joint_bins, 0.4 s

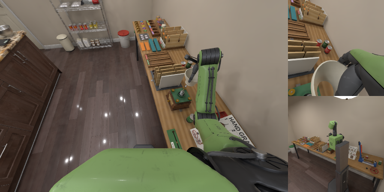R joints 32 21 109 -110 30, 561 -318 355, 0 0 -100, 81 -59 0, 96, tips 16 -20 119, 21 111 121, 4 110 123, -12 106 122. Torso joints 921. Base. Head 0 58. Camera 120 0 802, 53 0 -85, 0 -100 0

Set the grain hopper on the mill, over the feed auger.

128 126 127 130 127 255 128 128 128 128 128 128 128 128 128 128 128 128 128 128 128 128 128 128
